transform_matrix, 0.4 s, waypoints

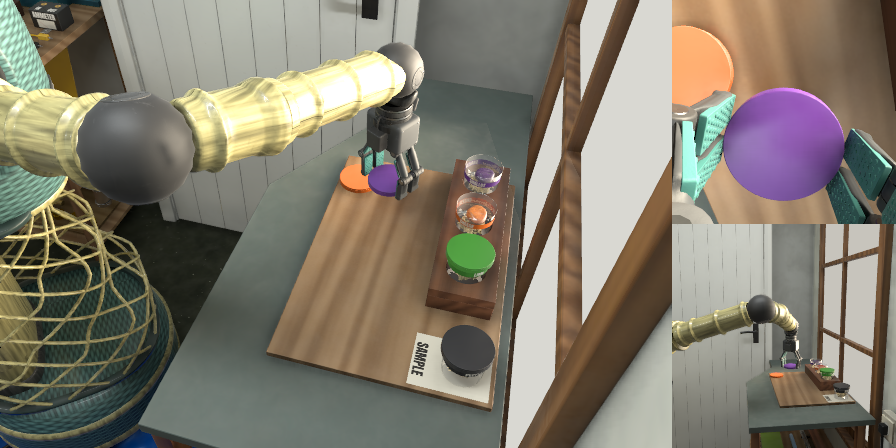R 742 -449 899, 3 2 -100, 31 -95 -1, 79. Camera 301 -1176 1631, 29 64 -71, 91 -41 1
matrix: 0.951 0.308 0.034 0.742 0.308 -0.951 0.019 -0.449 0.038 -0.007 -0.999 0.899; gripper: 0.079

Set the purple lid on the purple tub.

matrix: 0.945 0.310 0.102 0.881 0.308 -0.951 0.034 -0.500 0.108 -0.001 -0.994 0.945; gripper: 0.072
